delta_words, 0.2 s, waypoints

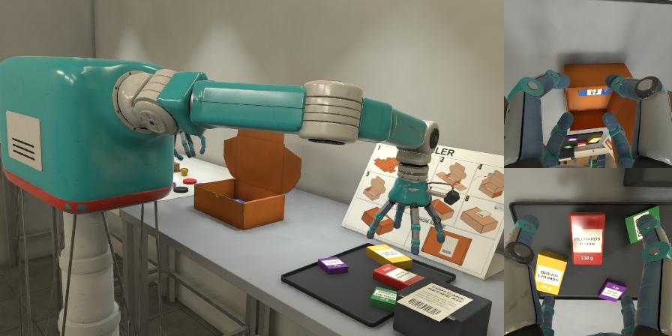R 339 333 904, 1 100 1, -100 1 7, 126, tips 0 -72 123, 73 0 123, 0 73 123, -73 0 123. L -191 283 1471, 33 93 -15, 5 14 99, 56, tips 0 35 123, 35 0 123, 0 -35 123, -35 0 123. Base. Camera 448, 1 21 98, 100 -4 0

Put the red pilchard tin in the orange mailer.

R right 1 down 18 near 1 tipaway 0 close 19t500513500i487500500m500487500r514500500 L right 0 tipaway 0 open 1t500500501i501500500m500500500r500500500 B500500500
